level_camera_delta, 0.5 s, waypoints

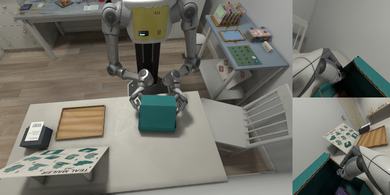R -44 755 363, 35 35 -87, -93 -1 -37, 0, tips 17 44 134, 18 60 136, 7 49 68, -11 47 60. L 166 754 351, -46 37 -81, -87 1 49, 0, tips 17 -43 134, 17 -59 136, 7 -48 68, -11 -47 60. Base. Camera 873, -1 86 52, 100 1 0

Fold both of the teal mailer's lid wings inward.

R500507501502497500500t501511496i502486494m500500500r500499500 L501506503501502500501t501488496i503514494m500500500r500501500 B500500500
